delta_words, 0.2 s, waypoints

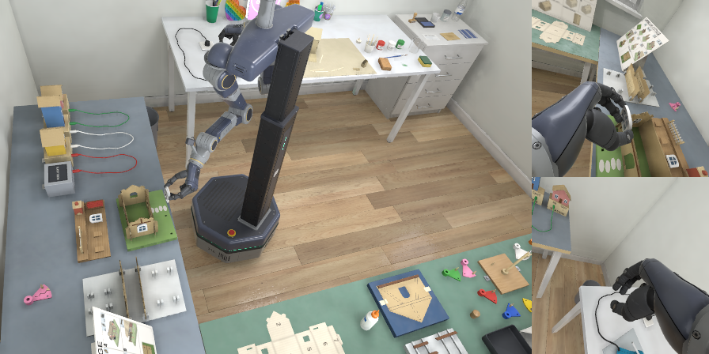R -18 1097 1828, -25 97 6, -94 -26 23, 17, tips 15 31 124, 24 63 126, 6 63 125, -10 40 66, -21 40 59. L -158 1214 955, -78 51 -37, -48 -11 87, 30, tips 15 -18 124, 24 -76 126, 6 -52 124, -10 -41 61, -21 -40 55. Base. Camera 2147, 13 74 66, 99 -17 0

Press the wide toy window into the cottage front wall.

R right 1 down 25 open 1t500500500i500500500r500500500l499500500 L down 25 away 1 close 15t501495499i500505499m500499500r500500500l500500501 B500500500
